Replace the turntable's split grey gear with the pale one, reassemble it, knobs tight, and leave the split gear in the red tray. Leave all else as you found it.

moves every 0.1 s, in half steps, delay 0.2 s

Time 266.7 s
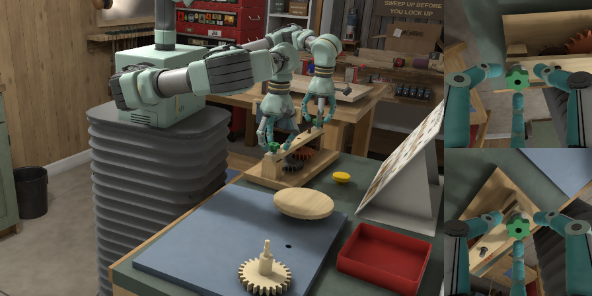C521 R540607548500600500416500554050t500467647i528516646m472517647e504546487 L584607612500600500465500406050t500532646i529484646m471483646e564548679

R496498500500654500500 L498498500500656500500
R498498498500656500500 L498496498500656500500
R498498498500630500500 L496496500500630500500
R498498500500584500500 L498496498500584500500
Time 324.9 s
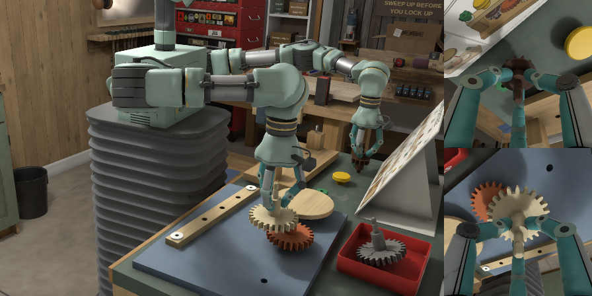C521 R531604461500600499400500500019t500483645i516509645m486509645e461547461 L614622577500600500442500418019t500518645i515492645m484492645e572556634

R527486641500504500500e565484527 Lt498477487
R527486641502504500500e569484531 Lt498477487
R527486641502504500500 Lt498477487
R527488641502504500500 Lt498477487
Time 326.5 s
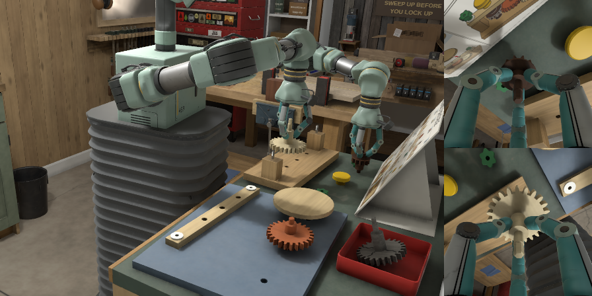C521 R551598550499600500400499509019t500483645i516509645m486509645e509540497 L614622577500600500442500418019t500518645i515492645m484492645e572556634

R513586574502502500500 Lt498477487
R507578552 Lt498477487
R505560534 Lt498477487
R500536518 Lt498477487
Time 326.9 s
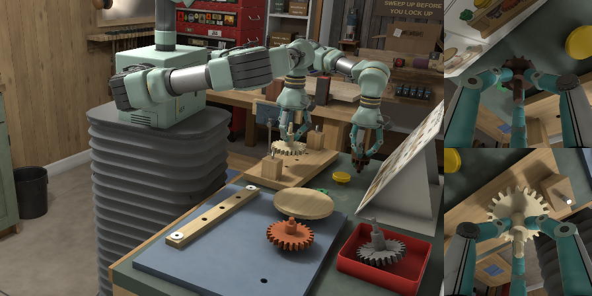C521 R554609565500600500401500510019t500483645i516509645m486509645e518549506 L614622577500600500442500418019t500518645i515492645m484492645e572557634

Lt498477487
Lt498477487
Lt498477487
Lt498477487
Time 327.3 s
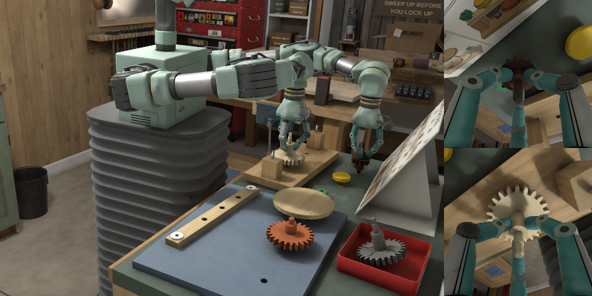C521 R555616569500600500401500511019t500483645i516509645m486509645e520552508 L614622577500600500442500418019t500518645i515492645m484492645e572556634

Lt498477487
Lt498477487
Ri467479472m531481474 Lt498477487
R496496496 Lt498477487
Lt498477487
Lt498477487i482512489
Lt498477487
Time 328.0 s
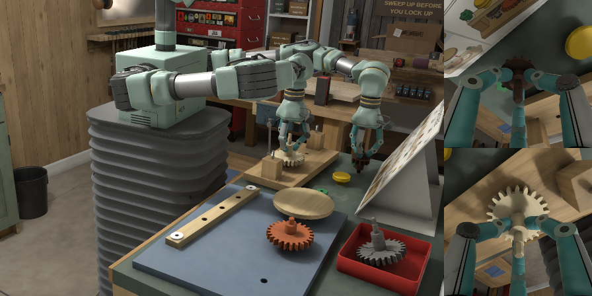C521 R554616568500600500401500511019t500483645i516509645m486509645e519552507 L614622577500600500442500418019t500518645i515492645m484492645e572556634

Lt498477487
Lt498477487
Lt498477487
R498500500498502498500 Lt498477487
R496504500 Lt498477487
R496508500 Lt498477487
R496510500 Lt498477487
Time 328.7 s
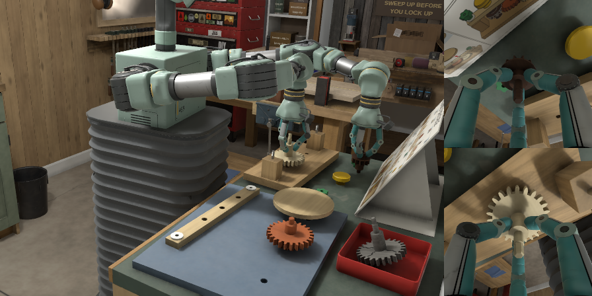C521 R554616568500600500401500511019t500483645i516509645m486509645e520552508 L614622577500600500442500418019t500518645i515492645m484492645e572556634

R498510500 Lt498477487
R498510500 Lt498477487
R498510500 Lt498477487
R496512498 Lt498477487
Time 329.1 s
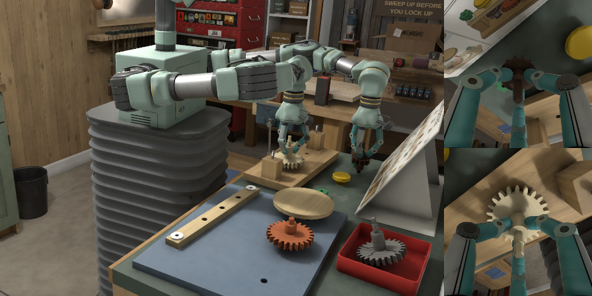C521 R554618568500600500401501512019t500483645i516509645m486509645e520553508 L614622577500600500442500418019t500518645i515492645m484492645e572556634

R496512498 Lt498477487
R496512498 Lt498477487
Lt498477487
R498504500 Lt498477487
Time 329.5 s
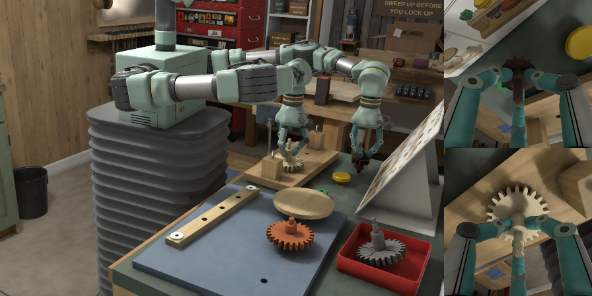C521 R554621568500600500401500512019t500483645i516509645m486509645e520555507 L614622577500600500442500418019t500518645i515492645m484492645e572557634

R498498498 Lt498477487
Lt498477487
Lt498477487
Lt498477487
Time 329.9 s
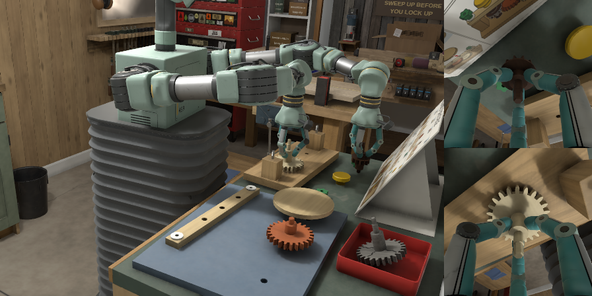C521 R554621568501600500401501512019t500483645i516509645m486509645e520555507 L614622577500600500442500418019t500518645i515492645m484492645e572557634

Rt501527483i468478472m531481475 Lt498477487
Lt498477487
Rt501520489i475483483m523485485 Lt498477487
Rt500506497i492495496m507495496 Lt498477487
R498498500500498500500t500499500i500501500m499500500 Lt498477487
Rt500498500i502501500m499501500 Lt498477487
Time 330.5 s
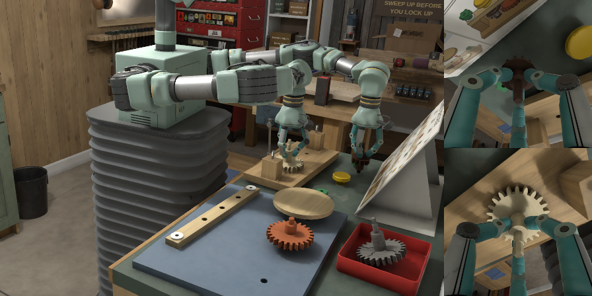C521 R554621568500600500401500512019t500483645i516509645m485508645e520555507 L614622577500600500442500418019t500518645i515492645m484492645e572557634

R498492500500496500500t500497500i502501500m498502500 Lt498477487
R496470500t500496500i503502500m496502500 Lt498477487
R496442500t500491500i508504500m491505500 Lt498477487
R496414500t500493501i507504501m492504501 Lt498477486
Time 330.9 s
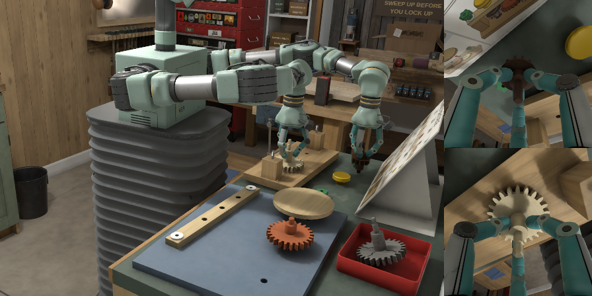C521 R555620568500600500401500510026t500479645i519511646m483510646e520554508 L614622577500600500442500418019t500518645i515492645m484492645e572557634

R496396496t500495501 Lt498477486
R494388488t500498501 Lt498477487
R493394470m499501500 Lt498477487
R489426434t500499500 Lt498477487
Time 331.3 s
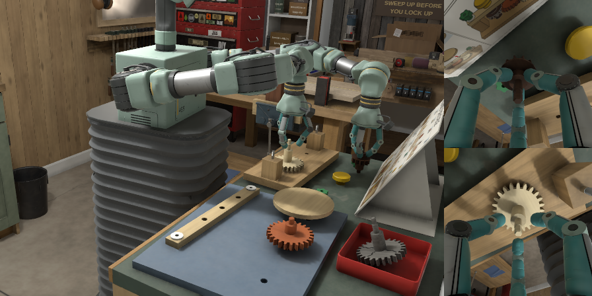C521 R554607568500600500400501510042t500471646i525514646m475514646e518544508 L614622577500600500442500418019t500518645i516492645m484492645e572556634

R484462400 Lt498477487
R481492374 Lt498477487
R479508364 Lt498477487
R479516360 Lt498477487
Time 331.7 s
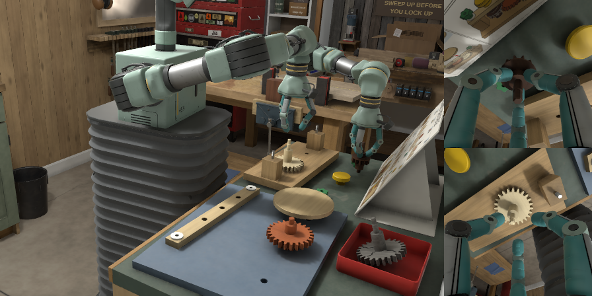C521 R553596558501600500400501510043t500470646i526515647m474515646e510539499 L614622577500600500442500418019t500518645i516492645m484492645e572557634

R477520362 Lt498477487
R477522362500502500500 Lt498477487
R477522362 Lt498477487i482511489
R479522362 Lt498477487
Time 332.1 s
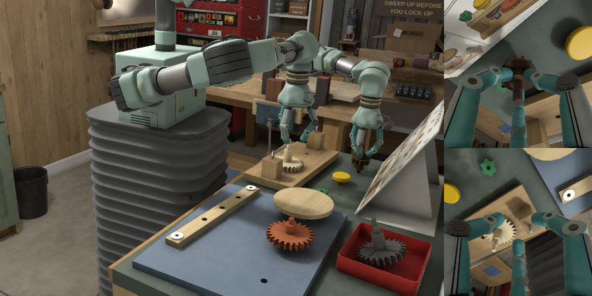C521 R550599535501600500400501510043t500470646i526515647m474515646e498541484 L614622577500600500442500418019t500518645i516492645m484492645e572557634

R479520362 Lt498477487
R479520362 Lt498477487
R479520362 Lt498477487
R479520362 Lt498477487
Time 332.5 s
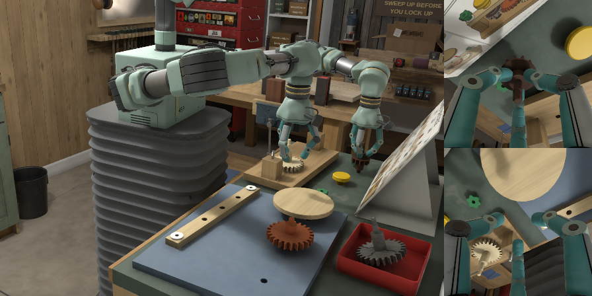C521 R547603513500600500401500511043t500470646i526515647m474515646e486544473 L614622577500600500442500418019t500518645i515492645m484492645e572557634

R479520362 Lt498477487
R479520362 Lt498477487
R479520364 Lt498477487
R481520368 Lt498477487
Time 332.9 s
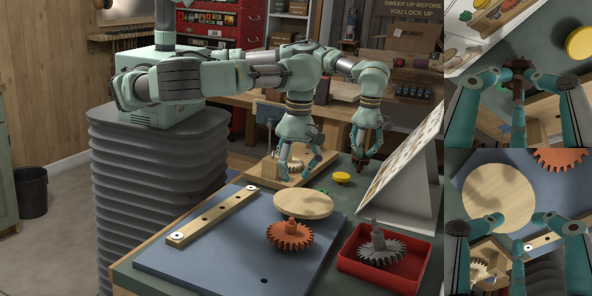C521 R544607487500600501401500510043t500470646i526515647m474515646e476547466 L614622577500600500442500418019t500517645i515492645m484492645e572557634

R482518380498502502500 Lt498477487
R484518402 Lt498477487
R489514430 Lt498477487
R493508460 Lt498477487i482512489
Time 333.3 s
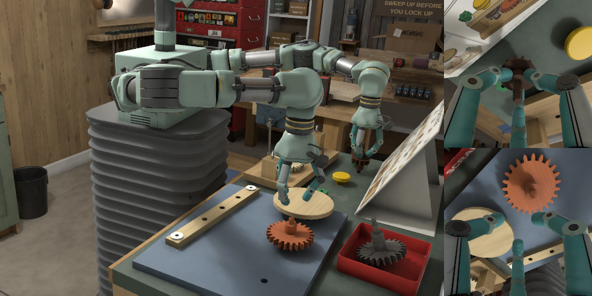C521 R542610469500600501401500511043t500470646i526515647m474515646e471550463 L614622577500600500442500418019t500517645i515492645m484492645e572557634

Lt498477487
Lt498477487
Lt498477487
Lt498477487
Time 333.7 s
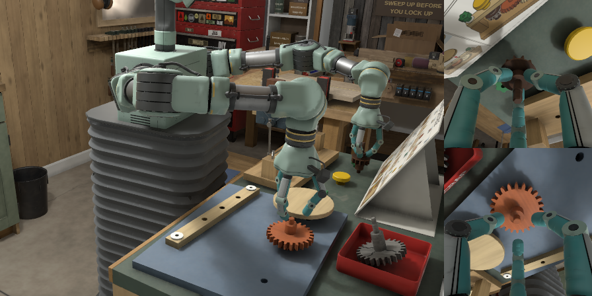C521 R541612462499600500401499511043t500470646i526515647m474515646e470551463 L614622577500600500442500418019t500518645i515492646m484492645e572557634

Lt498477487
Lt498477487
Lt498477487
R498496506 Lt498477487
R500496508 Lt498477487
Lt498477487
Lt498477487
Lt498477487
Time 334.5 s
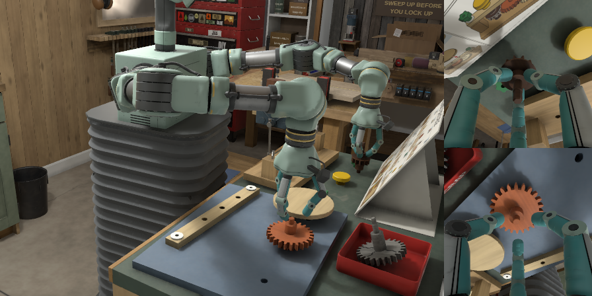C521 R541612462500600500401500511043t500470646i526515647m474515646e470551463 L614622577500600500442500418019t500518645i515492646m484492645e572557634

Lt498477487
Lt498477487
R498506502 Lt498477487
R498528504500498498500 Lt498477487
R498548504 Lt498477487
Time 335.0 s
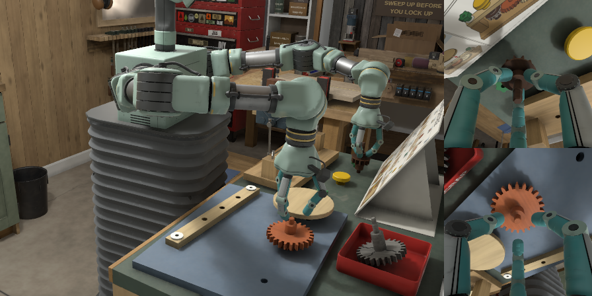C521 R541612462500600500401500511043t500470646i526515647m474515646e470551463 L614622577500600500442500418019t500518645i515492646m484492645e572557634

R498556504 Lt498477487
R498548502500498500500 Lt498477487
R498530502 Lt498477487
Lt498477487
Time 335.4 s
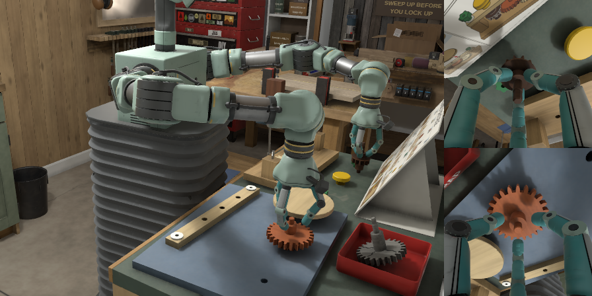C521 R541620462500600500401500510043t500470646i526515647m474515646e470555462 L614622577500600500442500418019t500518645i515492646m484492645e572557634

Lt498477487
Lt498477487
Lt498477487
Rt500503500i497498500m502499500 Lt498477487
Rt500511500i490494500m510494500 Lt498477487
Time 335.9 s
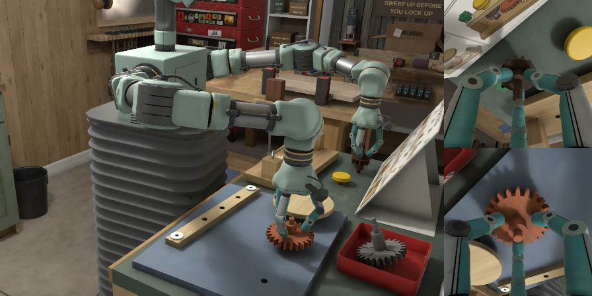C521 R541622462500600500400500510043t500470646i526515647m474515646e470556462 L614622577500600500442500418019t500518645i515492646m484492645e572557634

Rt500511500i490494500 Lt498477487
Rt500512500i489494500m510494500 Lt498477487
Rt500503499i495497498m504497498 Lt498477487
Rt500511494i484491490m515491491 Lt498477487
Rt500521487i473484480m526485481 Lt498477487
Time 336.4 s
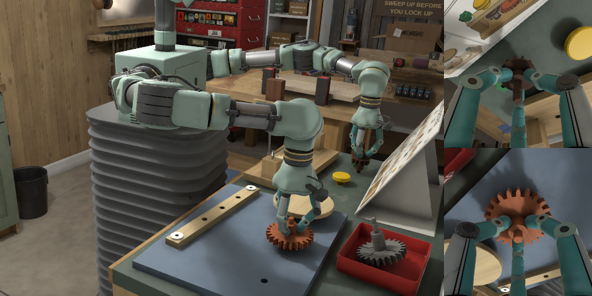C521 R541622462500600500400500510022t500481647i517510648m483510647e470556462 L614622577500600500442500418019t500518645i515492646m484492645e572557634

Rt500526484i468482475m532483476 Lt498477487
Ri469482476 Lt498477487
R498488504 Lt498477487
R498480504t500524486 Lt498477487
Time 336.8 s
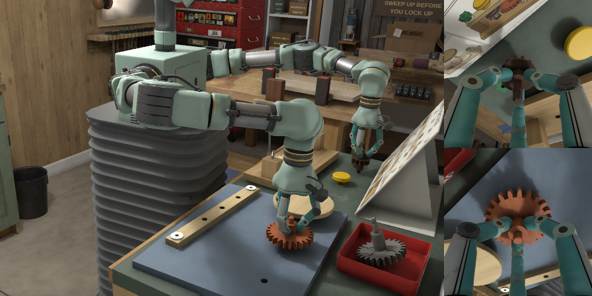C521 R541622462500600500400500510019t500483645i515509646m484509645e470556462 L614622577500600500442500418019t500518645i515492646m484492645e572557634

R498480502 Lt498477487
Lt498477487
R498492502 Lt498477487
Rt500526484i467480472m534482473 Lt498477487
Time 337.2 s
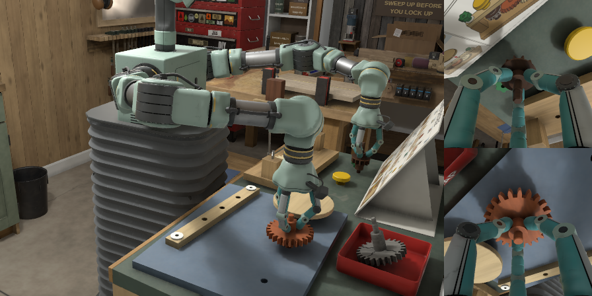C521 R541620462500600500400500510019t500483645i515509646m484509645e470555462 L614622577500600500442500418019t500518645i515492646m484492645e572556634

Lt498477487
Lt498477487
R500484506 Lt498477487
R500460510 Lt498477487
R505438530 Lt498477487
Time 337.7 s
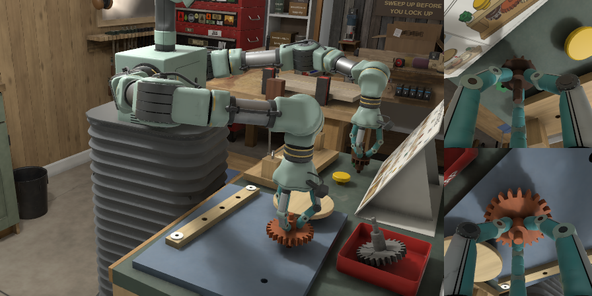C521 R541620462500600500400500510019t500483645i515509646m484509645e470555462 L614622577500600500442500418019t500518645i515492646m484492645e572557634

R511430568 Lt498477487
R518436604500498500500 Lt498477487
R523448630 Lt498477487
R525458642 Lt498477487
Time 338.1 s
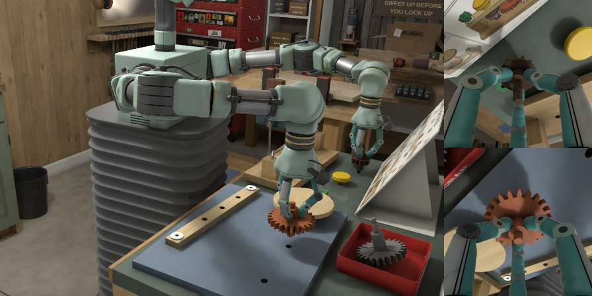C521 R542612468500600500400500510019t500483645i515509646m484509645e472550464 L614622577500600500442500418019t500518645i515492646m484492645e572556634

R527466647500498500500 Lt498477487
R527472649 Lt498478487
R527474649 Lt498478487
R525476650502498500500 Lt498477487
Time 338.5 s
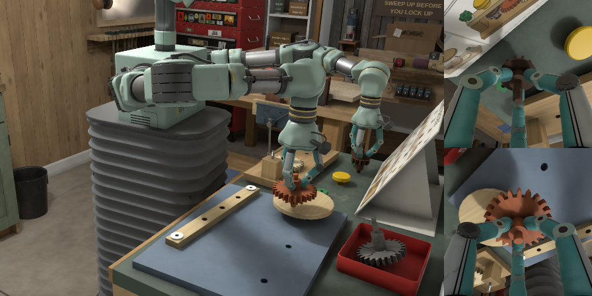C521 R547605493500600500400500508019t500483645i515509646m484509645e481546469 L614622577500600500442500418019t500518645i516492645m484492645e572557634

R525476650 Lt498477487
R525478650 Lt498477487
R527478647500498500500 Lt498478487
R527476647 Lt498478487
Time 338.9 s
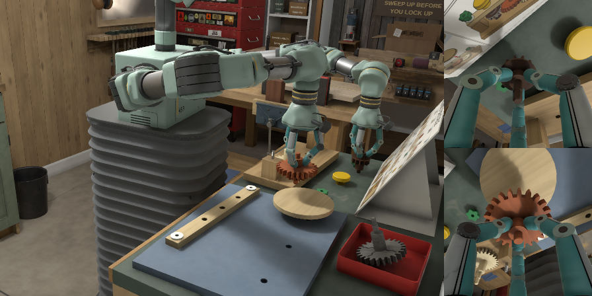C521 R551602514500600500400500508019t500483645i515509646m484509645e493543478 L614622577500600500442500418019t500518645i516492646m484492645e572557634

R527476647500498500500 Lt498477487
R525476650 Lt498477487
R525478648502498500500 Lt498478487
R525480648 Lt498478488
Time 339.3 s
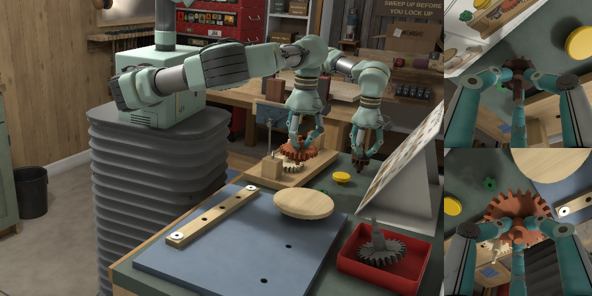C521 R556599538500600500400500507019t500483645i515509646m484509645e506540492 L614622577500600500442500418019t500518645i516492645m484492645e572556634

R525484648500496498500 Lt498478488
R525496648 Lt498477487
R525516642 Lt498477487
R521544626502498500500 Lt498477487
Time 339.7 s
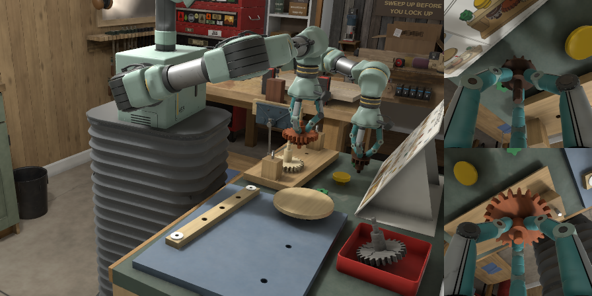C521 R561596562500600500400500505019t500483645i515509646m484509645e516539511 L614622577500600500442500418019t500518645i516492645m484492645e572556634

R516576596 Lt498477487
R509590562 Lt498477487
R503588532 Lt498478487
R498566512 Lt498478487
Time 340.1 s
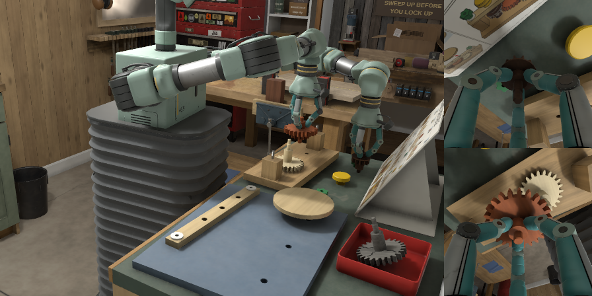C521 R565604581499600500400499504019t500483645i515509646m484509645e524545525 L614622577500600500442500418019t500518645i516492645m484492645e572557634

R496538504 Lt498477487
Lt498477487
Lt498477487
Rm535483473 Lt498478487
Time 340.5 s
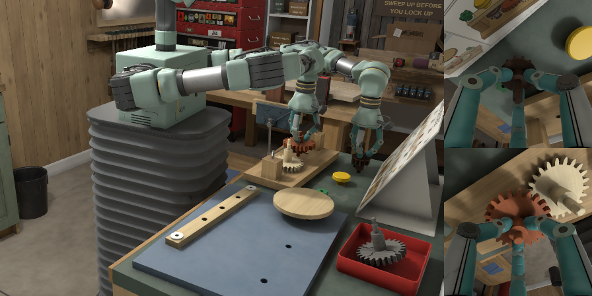C521 R565615584500600500400500504019t500483645i515509646m484509645e526551526 L614622577500600500442500418019t500518645i516492645m484492645e572556634

Lt498478487
Lt498477487
Lt498477487
R496496496 Lt498478487
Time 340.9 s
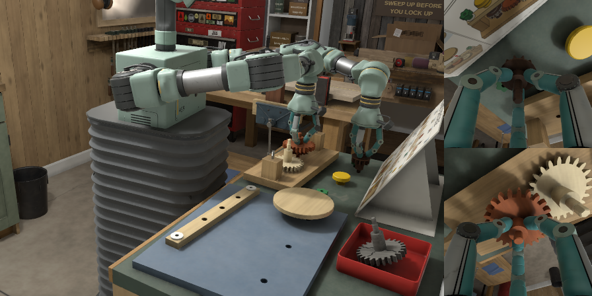C521 R565615584500600500400500504019t500483645i515508646m485509645e526551526 L614622577500600500442500418019t500518645i516492645m484492645e572556634

R496496494 Lt498478487
R496498494 Lt498478487
Lt498477487
Lt498477487
Lt498478487i482512488
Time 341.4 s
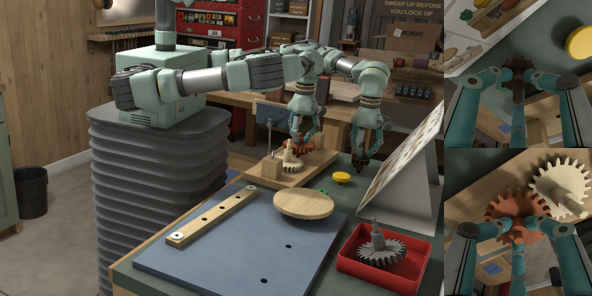C521 R565615584500600500400500504019t500483645i515508646m485509645e526551525 L614622577500600500442500418019t500518645i516492645m484492645e572556634

R496496498 Lt498478487
Lt498478487
R496498498 Lt498477487
R494502500498504500500 Lt498477487
R494506500i466481471 Lt498478487
R494508500 Lt498478487m525520481
R494510500 Lt498478487
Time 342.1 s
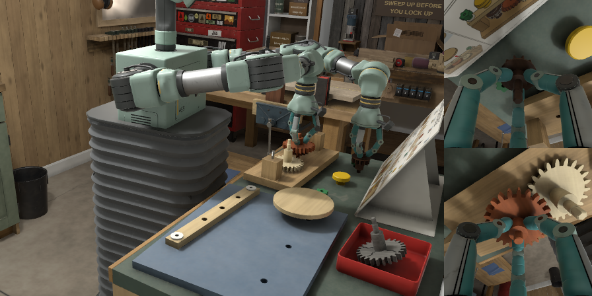C521 R565615583500600500400500505019t500483645i515508646m485509645e526551525 L614622577500600500442500418019t500518645i516492645m484492645e572556634

R496510500 Lt498477488
R496512498 Lt498477488
R496512498 Lt498477487
R496512498 Lt498477487
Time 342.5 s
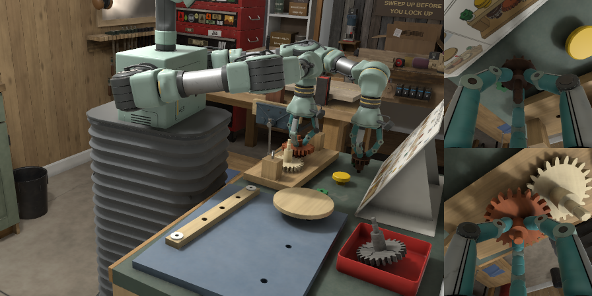C521 R565617584500600500400500506019t500483645i515509646m485509645e526553525 L614622577500600500442500418019t500518645i516492645m484492645e572556634

R496510498 Lt498477487
R496508498 Lt498477487
Lt498477487
Lt498477487
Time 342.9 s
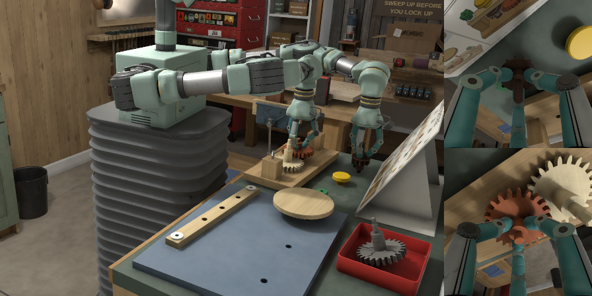C521 R564620583500600500400500506019t500483645i515509646m485509645e526554525 L614622577500600500442500418019t500518646i516492645m484492645e572556634

R496500500 Lt498477487
Lt498477487
Lt498477487
R496496498 Lt498477487i482511489
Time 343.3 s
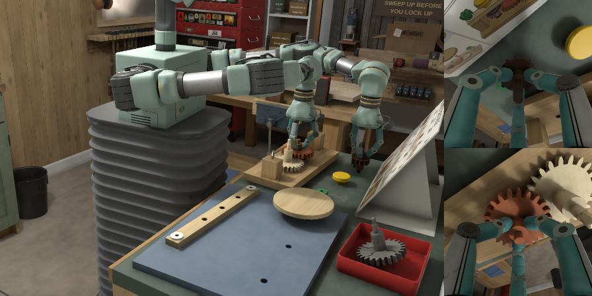C521 R565620583500600500400500506019t500483645i515508645m485509645e526554525 L614622577500600500442500418019t500518646i516492645m484492645e572556634

Lt498477487
Lt498477487
Lt498477487
R498498498t500524486i468482475m532484476 Lt498477487
Rt500511495i484491491m516492492 Lt498477487
R496500500500502500500t500499500i500500501m500500501 Lt498477487
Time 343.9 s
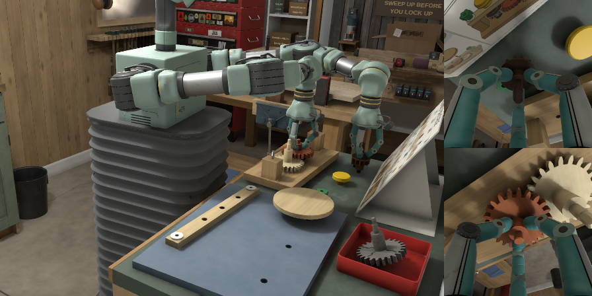C521 R565620583500600500400500506019t500483645i515509646m485509645e526554525 L614622577500600500442500418019t500518646i516492645m484492645e572556634

R496502500500504498500t500498500i501501500m499501500 Lt498477487
R496500500t500498500i502501500m498502500 Lt498477487
R496482500500504500500t500497499i502502499m497502499 Lt498477487
R496454500t500490500i509506500m491505500 Lt498477487
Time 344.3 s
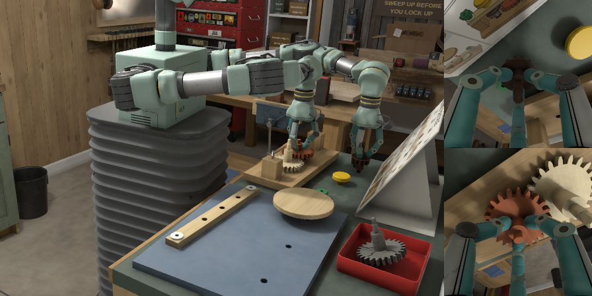C521 R565620583500600500400500507024t500480645i517509646m483510646e526554525 L614622577500600500442500418019t500518646i516492645m484492645e572556634

R496424498t500484501i514508500m488507501 Lt498477487
R496402496t500488501i511507500m489506501 Lt498477487
R482402476 L488484504t498477487
R463414453i502501500 L476466510t498477487
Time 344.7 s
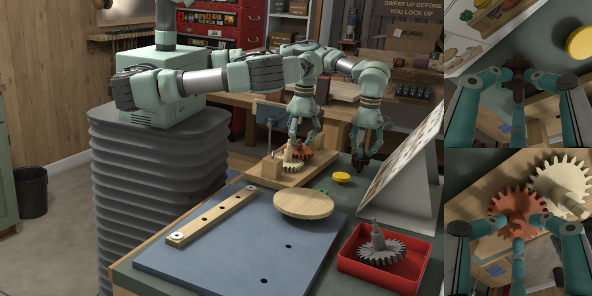C521 R564613583500600500400500509047t500468646i527515646m474515646e525548525 L614622577500600500442500418019t500518646i516492645m484492645e572556634

R442444423 L456454521t498477487
R428476401 L437448529t498477487
R420498390 L423452536t498477487
R416510386 L417454540t498476486i481512488m525520480
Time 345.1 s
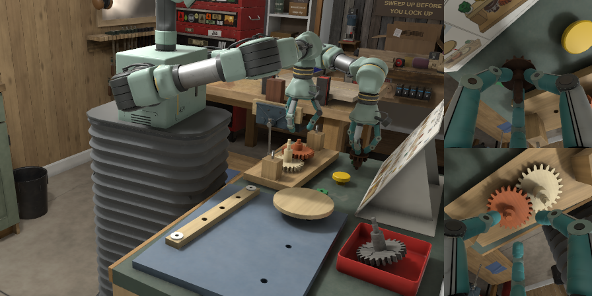C521 R559601576500600500400500509055t500465646i531518646m469518647e519541514 L610617579500600500442500418019t500518646i516492645m484492645e572552640

R414514386 L417456542t498474484i477514485m529522477
R414516384 L415456544t498471481i474516481m532523472
R416516384 L415456544t498469480i472517479m533524470
R416514384 L415456546t498470480
